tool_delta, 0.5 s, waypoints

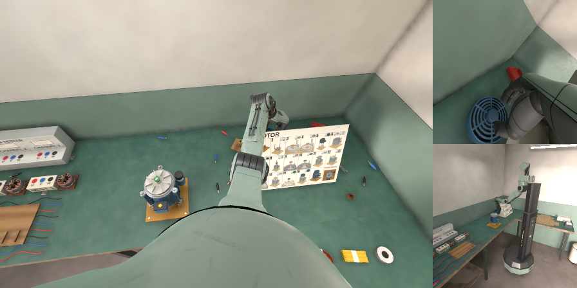R 293 780 655, -3 100 -1, 96 3 29, 51, tips 20 21 149, 30 91 150, 8 91 150, -13 48 80. Base. Head 12 54. Camera 891, 0 81 58, 100 0 0

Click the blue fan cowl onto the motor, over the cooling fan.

R510501539499501500500t500500500m500500500r500499499 B500500500 E500500
